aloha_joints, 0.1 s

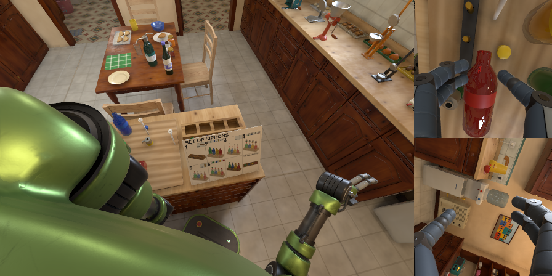R joints 9 -6 121 -34 -92 20, 514 -436 300, 64 -73 -24, 42 7 90, 80, tips 0 -49 146, 12 48 147, -12 48 147. L joints 84 -4 104 21 -67 132, 144 643 109, -12 9 -99, 74 67 -3, 41, tips 0 30 146, 12 -28 147, -12 -28 147. Torso joints 793. Base. Camera 93 32 934, 47 24 -85, 45 -89 0
[1.464, -0.070, 1.820, 0.366, -1.168, 2.307, 0.32, 0.000, 0.030, 0.146, 0.012, -0.028, 0.147, -0.012, -0.028, 0.147, 0.151, -0.111, 2.117, -0.597, -1.612, 0.341, 0.63, 0.000, -0.049, 0.146, 0.012, 0.048, 0.147, -0.012, 0.048, 0.147, 0.793, 0.000, 0.000, 0.000]

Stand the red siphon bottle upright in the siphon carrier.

[1.476, -0.058, 1.756, 0.374, -1.117, 2.263, 0.33, 0.000, 0.029, 0.146, 0.012, -0.028, 0.147, -0.012, -0.029, 0.147, 0.151, -0.111, 2.117, -0.597, -1.612, 0.341, 0.63, 0.000, -0.048, 0.146, 0.012, 0.049, 0.147, -0.012, 0.049, 0.147, 0.793, 0.000, 0.000, 0.000]
